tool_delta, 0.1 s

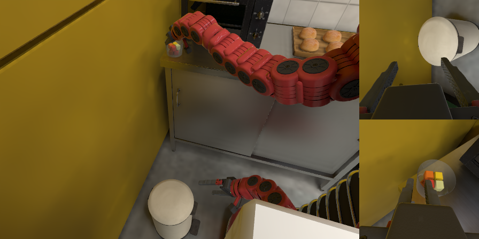R -54 508 969, -31 64 70, 87 -11 48, 20. L 111 873 394, -66 68 32, 67 72 -16, 80. Camera 1509, -1 74 67, 100 1 0

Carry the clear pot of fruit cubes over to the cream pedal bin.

R500505514513503490500 L500500500
